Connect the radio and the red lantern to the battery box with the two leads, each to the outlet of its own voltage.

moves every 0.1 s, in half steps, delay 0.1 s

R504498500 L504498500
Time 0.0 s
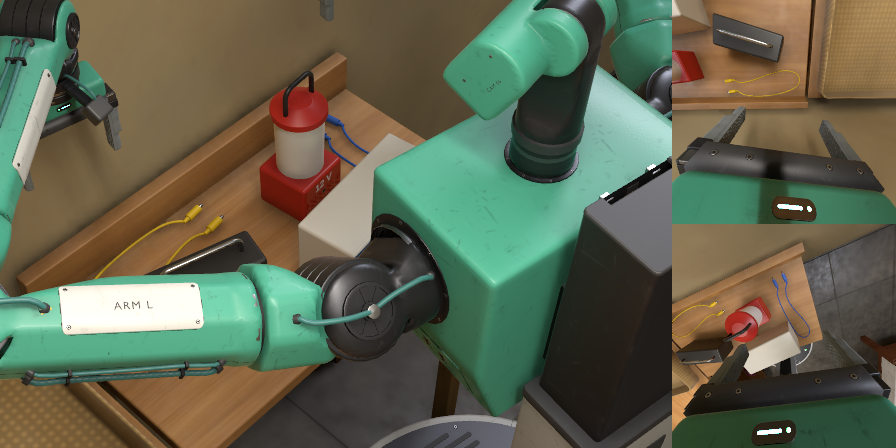C549 R504749568500600499581500559110e590709599 L412758495500600500419500441110e407717403

B496500502
B485500507
L504496496 B470500514
R508494490 B456499521
B447499525
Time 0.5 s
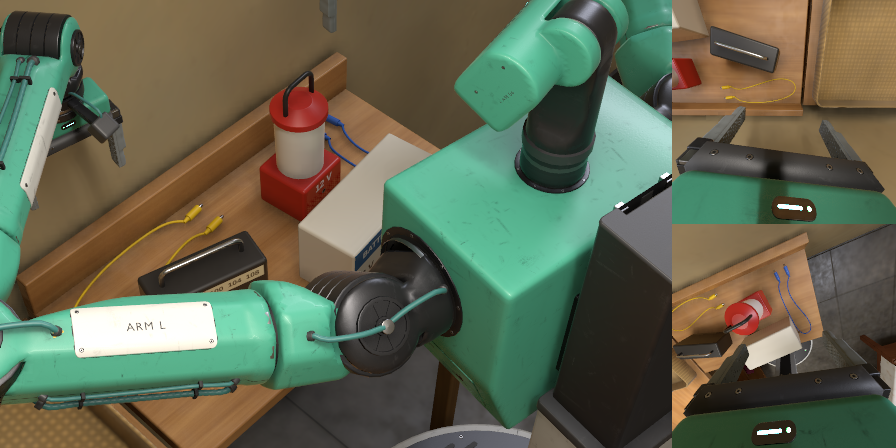C549 R505750560501600499579500561110e591709594 L416758484500600500421500439110e412717395

B442499527
B442499527
B447498525
B455499522
B467499516
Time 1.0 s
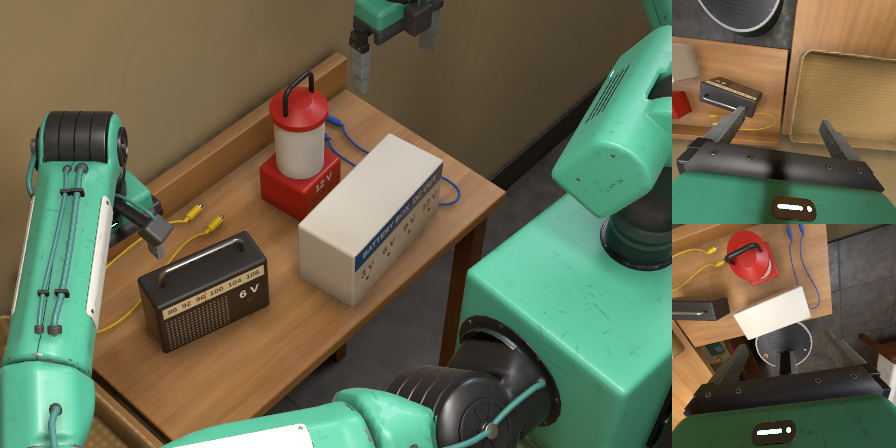C549 R515749530500600499573500569110e596709574 L433757446500600501427501431110e436717358

B481500509
hold
hold
hold
hold
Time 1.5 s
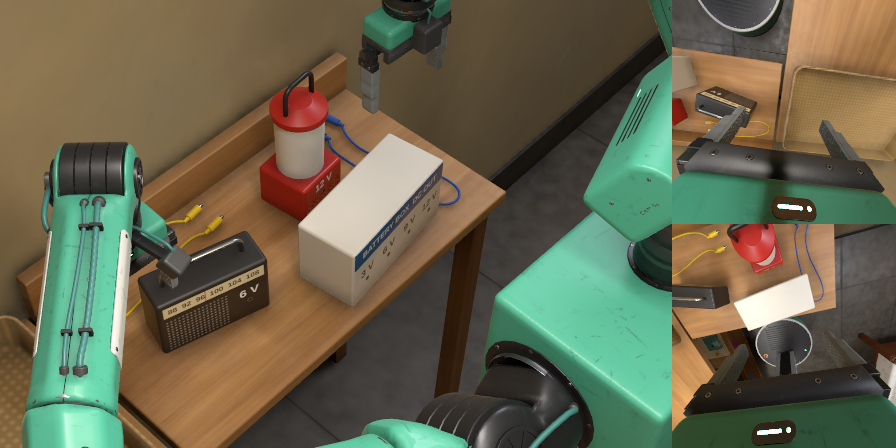C549 R516750525501600499571500570110e597709567 L436758439500600500429500430110e445716348

hold
hold
hold
hold
L506502508498496498486
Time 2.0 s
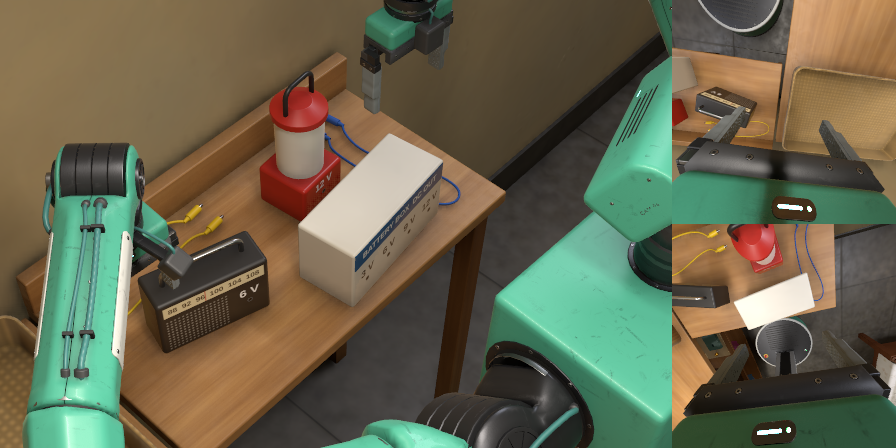C549 R517749524501600499571500570110e598709567 L437758438500600500429500430110e445717347

L512506516496490496500
L518512532492482492500
R504498500 L524520548490474488500
L532528566488466484500
L538534578486460480500e482470594
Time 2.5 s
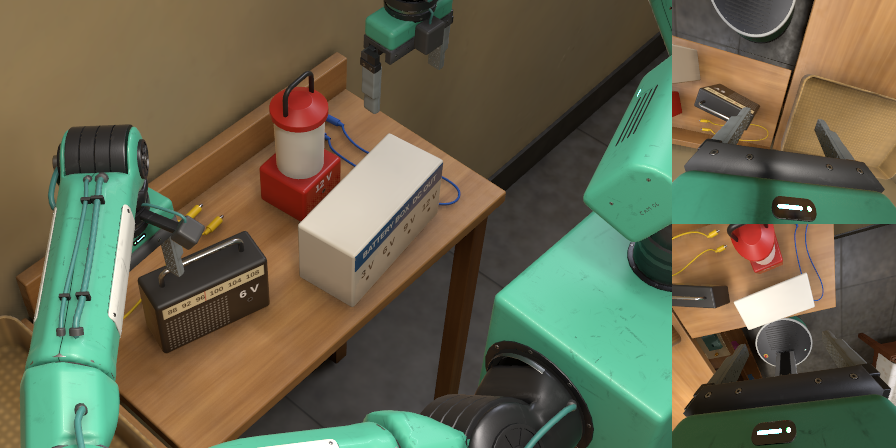C549 R517749524501600499571500570110e598709567 L441761446508600495441501419096e443713355

L542538586486454474500e484476602
L544538590488452472500e484492598
L544538594492452472500e484508592
L544538596496452470500e486516584
L542538596498450470500e488524574
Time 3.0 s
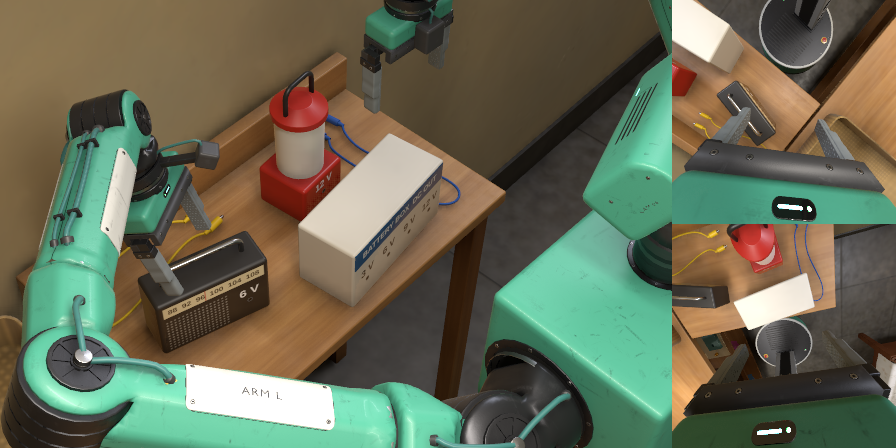C549 R517749524501600499571500570110e598709567 L451772470536593492480500402096e438709381

L542538598500450470500
L542536600504452470500e484556554
L540536600506452470500e484564546
L538536600510450470500e484574538
L538536602512450470500e486580532
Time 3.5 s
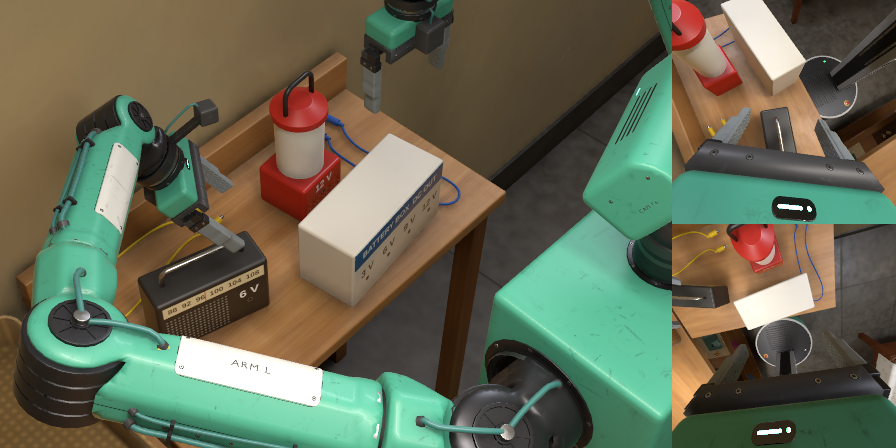C549 R517749524501600499571500570110e598709567 L462783497559579515525499403096e435719397

L536536602514450472500e488590526
L534534604518450474500e492586524
L532532600520452476500e496584522
L530530594520454478500
L524526580518460482500
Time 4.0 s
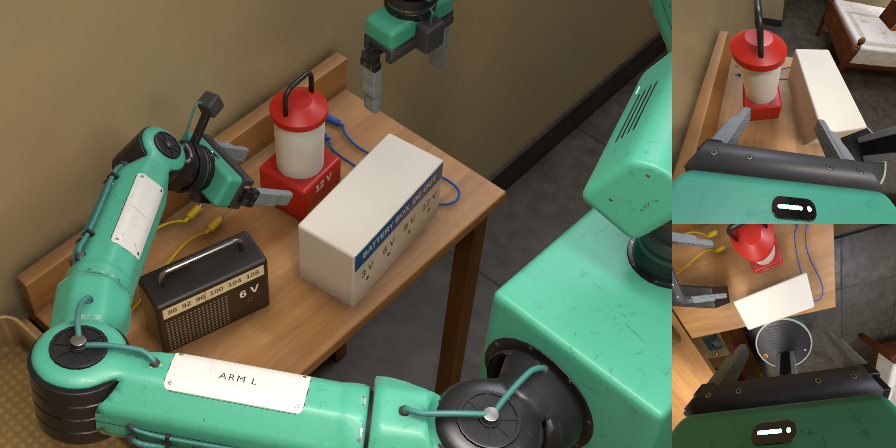C549 R517749524501600499571500570110e598708568 L470792525562560552565499424096e432741405

L518520564516468486500
L512512542514478492500
L506506524510486496500
L504500512506492498500
hold
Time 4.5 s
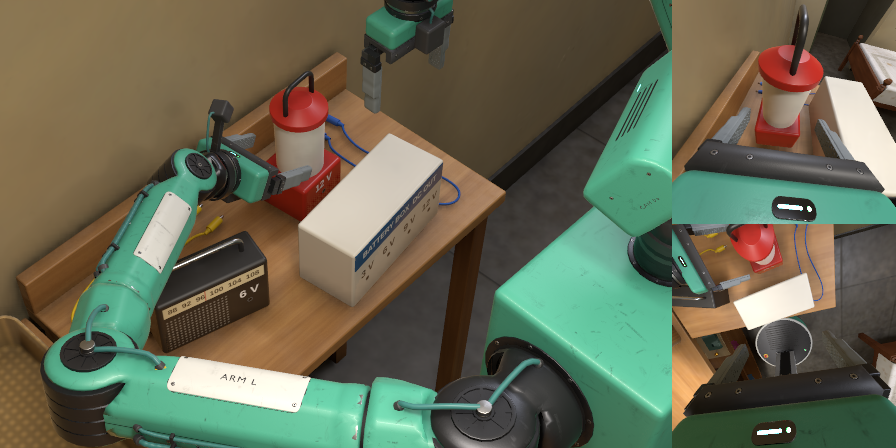C549 R517749524501600499571500570110e598708568 L474797538553547570580500440096e433750410

hold
L500496498
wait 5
L502496498
hold
hold
hold
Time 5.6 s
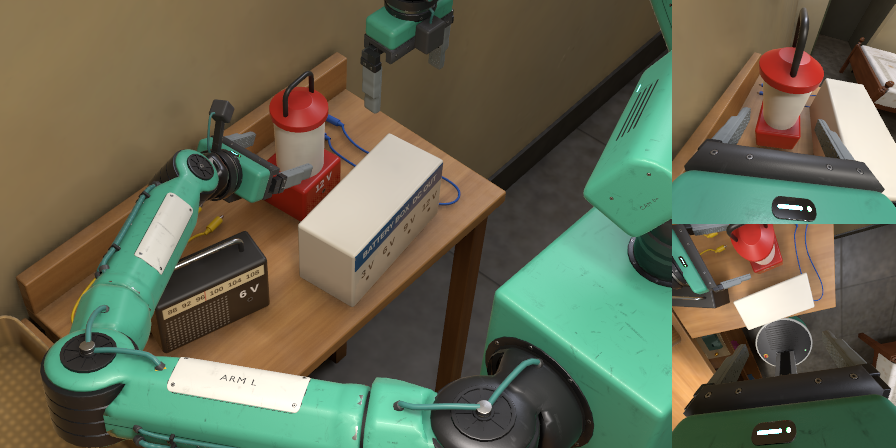C549 R517749524501600499571500570110e598708568 L474797538553547571580500440096e433751410

L506504504
L510508512
L518516524
L526522534
L532524538
L530522536
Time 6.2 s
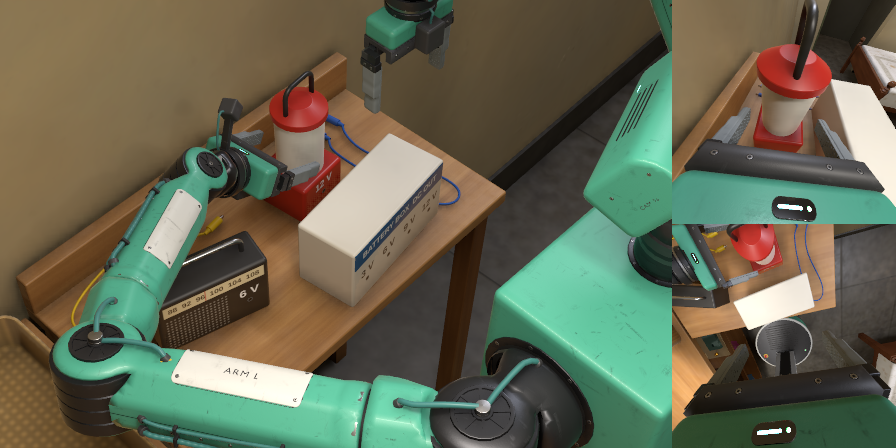C549 R517749524501600499571500570110e598708568 L477800543553547571580500440096e435753415

L522516526
L514510516
L508504506
hold
hold
